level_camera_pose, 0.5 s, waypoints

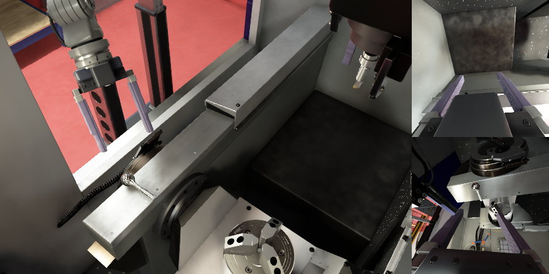R -147 513 435, 32 78 -53, 85 0 53, 80. L 378 565 759, 0 100 0, -62 0 -78, 80. Camera 1775, 0 77 64, 100 0 0
R463628359532578447585500553080 L594641440500600500438500422080

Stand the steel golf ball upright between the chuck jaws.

R459627356533576444586500551080
